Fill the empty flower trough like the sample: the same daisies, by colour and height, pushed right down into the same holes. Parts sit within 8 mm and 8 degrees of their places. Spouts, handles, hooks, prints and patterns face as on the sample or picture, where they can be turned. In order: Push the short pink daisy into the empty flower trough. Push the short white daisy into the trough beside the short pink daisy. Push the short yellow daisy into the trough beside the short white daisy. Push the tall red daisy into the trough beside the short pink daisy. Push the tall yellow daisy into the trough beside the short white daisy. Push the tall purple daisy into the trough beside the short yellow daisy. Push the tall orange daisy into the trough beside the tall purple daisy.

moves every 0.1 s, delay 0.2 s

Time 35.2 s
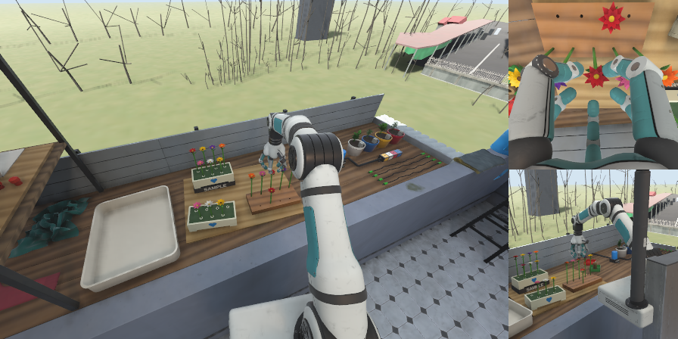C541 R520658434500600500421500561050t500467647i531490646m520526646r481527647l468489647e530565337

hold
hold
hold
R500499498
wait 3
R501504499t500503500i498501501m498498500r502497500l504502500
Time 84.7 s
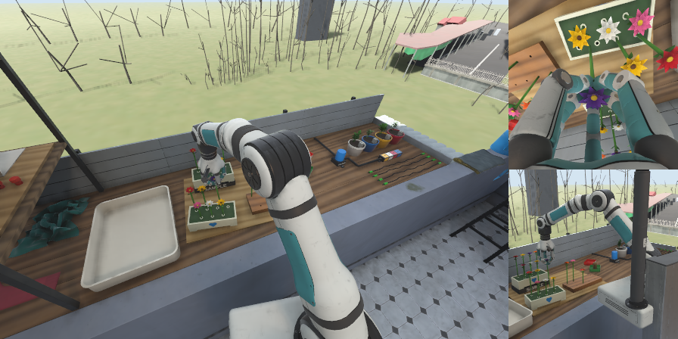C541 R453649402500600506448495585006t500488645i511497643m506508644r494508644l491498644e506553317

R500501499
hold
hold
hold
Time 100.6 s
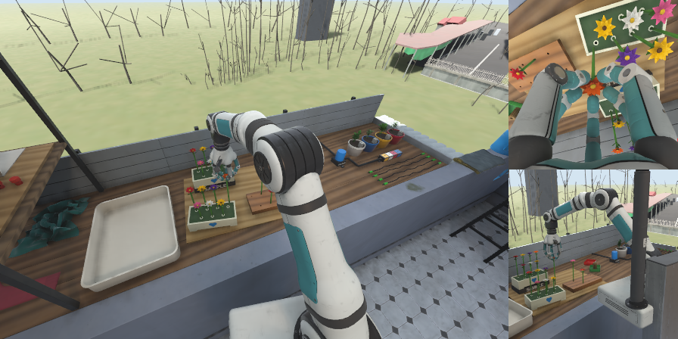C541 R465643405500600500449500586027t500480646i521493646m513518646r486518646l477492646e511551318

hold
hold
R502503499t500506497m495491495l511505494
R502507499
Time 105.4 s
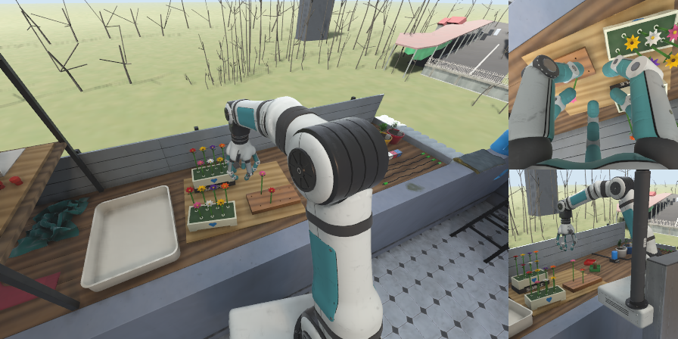C541 R485628393501600500448500586050t500467647i531490646m519527646r480527646l468489647e523539302

done
